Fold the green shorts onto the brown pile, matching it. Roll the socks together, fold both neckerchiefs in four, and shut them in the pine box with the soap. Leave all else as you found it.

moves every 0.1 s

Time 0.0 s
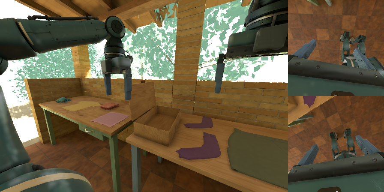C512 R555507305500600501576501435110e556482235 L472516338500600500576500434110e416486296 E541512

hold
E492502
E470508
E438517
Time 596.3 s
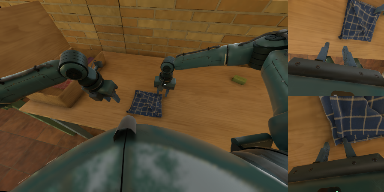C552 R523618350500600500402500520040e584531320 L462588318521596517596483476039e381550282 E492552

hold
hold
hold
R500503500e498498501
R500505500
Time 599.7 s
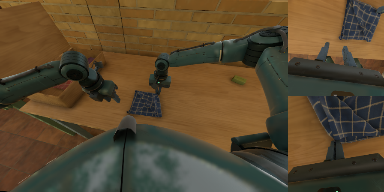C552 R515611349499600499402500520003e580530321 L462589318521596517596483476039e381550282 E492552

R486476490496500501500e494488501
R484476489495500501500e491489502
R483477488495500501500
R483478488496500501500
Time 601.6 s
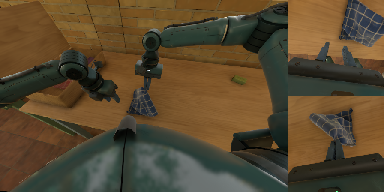C552 R498586336492599487402495521003e574519322 L462589318521596517596483476039e381550282 E492552

R497475502e498485497
R498470503e498485497
R498466504e497486497
R499464505e498485496
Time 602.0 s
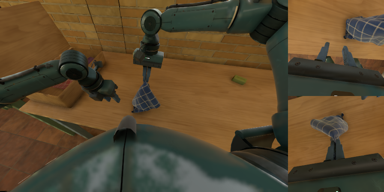C552 R497573338492599487402495521003e573513321 L462589318521596517596483476039e381550282 E492552

R500464507501500500500e498485496
R502465512502500499500e497485496
R504467517502500499500e496487496
R504473520502500500500e496490497
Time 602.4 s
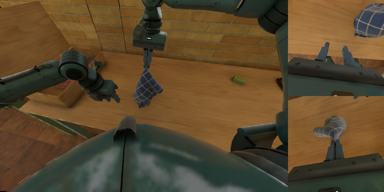C552 R498558343492599490402495520003e572507319 L462589318521596517596483476039e381550282 E492552

R505478523502500500500
R506483527502500500500
R507486531502500500500
R508490531502501500500
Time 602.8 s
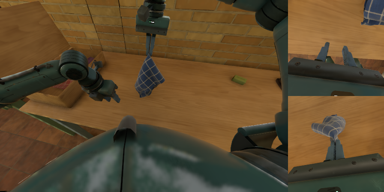C552 R501551355492599492402494520003e569505319 L462589318521596517596483476039e381550282 E492552

R507494529502501500500
R506497524502500500500
R504499517
R502499509
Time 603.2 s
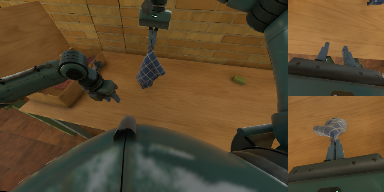C552 R503550364492600494402494520003e565507320 L462589318521596517596483476039e381550282 E492552

Re498497499
hold
hold
hold
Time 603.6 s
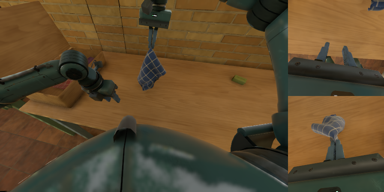C552 R503550365492600494402493520003e565506320 L462589318521596517596483476039e381550282 E492552

hold
hold
hold
hold
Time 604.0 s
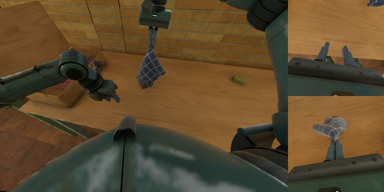C552 R503550365492600494402493520003e565506320 L462589318521596517596483476039e381550282 E492552

hold
hold
hold
hold
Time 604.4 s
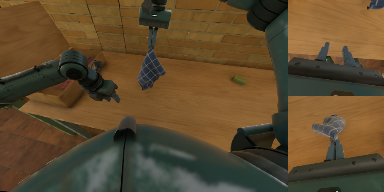C552 R503550365492600494402493521003e565506320 L462589318521596517596483476039e381550282 E492552

hold
hold
hold
hold
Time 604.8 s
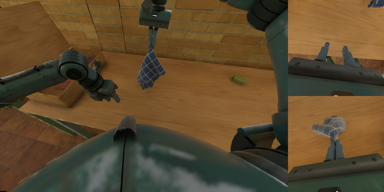C552 R503550365492600494402493521003e565506320 L462589318521596517596483476039e381550282 E492552

hold
hold
hold
hold
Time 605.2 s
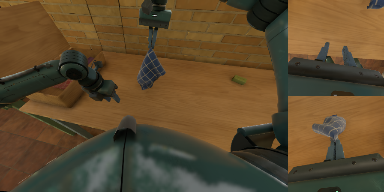C552 R503550365492600494402493521003e565506320 L462589318521596517596483476039e381550282 E492552

hold
hold
hold
hold
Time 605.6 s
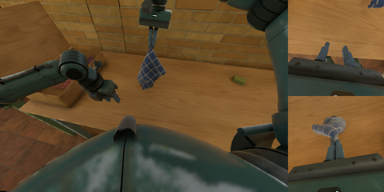C552 R503550365492600494402493521003e565506320 L462589318521596517596483476039e381550282 E492552

hold
hold
hold
hold
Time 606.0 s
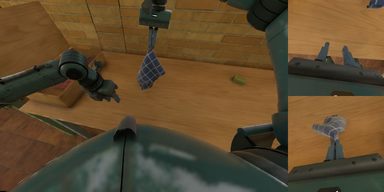C552 R503550365492600494402493521003e565506320 L462589318521596517596483476039e381550282 E492552

hold
hold
hold
hold
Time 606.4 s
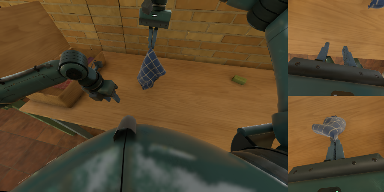C552 R503550365492600494402493521003e565506320 L462589318521596517596483476039e381550282 E492552

hold
hold
hold
hold
hold
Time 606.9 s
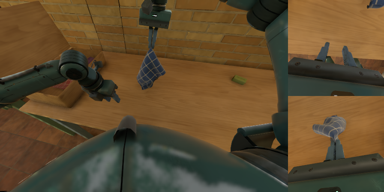C552 R503550365492600494402493521003e565506320 L462589318521596517596483476039e381550282 E492552

hold
hold
hold
R500500500500502501500 L503498501501500500500
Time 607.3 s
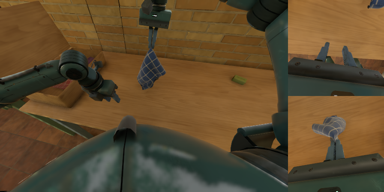C552 R503550365492600494402493521003e565506320 L462589318521596517596483477039e381550282 E492552

R500500500500505501500 L506495502502499500503
R500500500500508500500 L510491504504499501500
R500500500500510500500 L512489506506499501500
R500500500500513500500 L515487507507499500500
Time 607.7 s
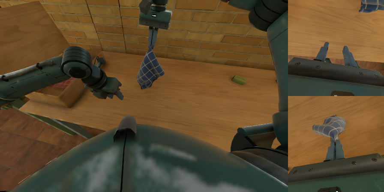C552 R503550365491599496406493533003e566506320 L466585320520595524596485477042e384549285 E492552

R500500500500515500500 L517486507508499500503
R500500500500515500500 L518484508508499501500
R500500500500515500500e502495497 L518485508508499501500
R500500500500515500500 L518484508508499500500
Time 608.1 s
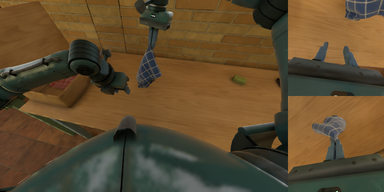C552 R503550365490599498416493554003e567504319 L474578323519592535597489477045e391546292 E492552

R500500500500515500500 L518484507508499500503
R500500500500515500500 L518484508509499501500
R500500500500515500500 L518485508508499501500
R500500500500515500500 L518484507508499501500
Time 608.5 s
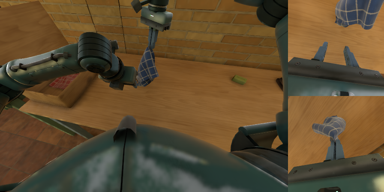C552 R503550365490600500430493571003e568503319 L481571327517587546597493477048e398543298 E492552

R500500500500515500500 L518484507508499500504
R500499500500515500500e501494497 L518484508508499500500
R500499500500515500500 L518485508508498501500
R500500500500515500500 L518484507509498501500
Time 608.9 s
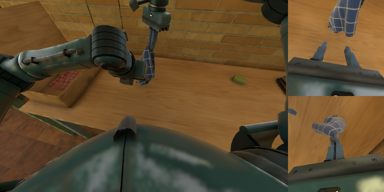C552 R503550365490600502448493585003e568502318 L489564330515581557598497479052e407539303 E492552

R501501500500515500500 L518484507508499500500e518486508
R501500500500514500500 L516485507507500500500
R500499500500512500500 L514488505507499501503
R500500500500509500500 L510491504505499501500
